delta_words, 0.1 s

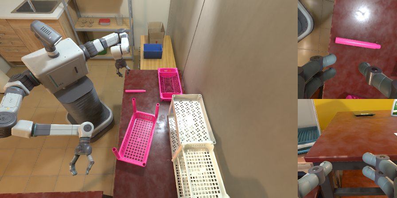R -349 884 139, 4 26 -96, -100 -1 -4, 46, tips 0 -32 145, 12 31 147, -12 31 147. L -190 900 911, 15 99 0, 98 -15 16, 34, tips 0 26 146, 12 -25 147, -12 -25 147. Camera 1138, 2 81 58, 100 -3 0

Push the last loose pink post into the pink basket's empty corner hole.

R right 0t500500500i500500500m500500500 L left 4 down 12 near 5 tipnear 2 ccw 12 tipright 1 open 1t500500500i500500500m500500500
